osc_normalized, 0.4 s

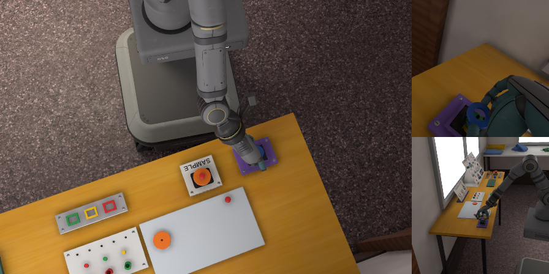R 474 142 35, -9 33 -94, 97 24 -1, 19, tips 13 17 90, 14 60 91, 5 37 57. Camera 716 -51 1269, -24 6 -97, 19 98 1

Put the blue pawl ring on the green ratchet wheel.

[-0.003, -0.002, -0.050, 0.014, -0.003, 0.014, 0.59, 0.000, 0.000, 0.000, 0.000, 0.000, 0.000, 0.000, 0.000, 0.000]
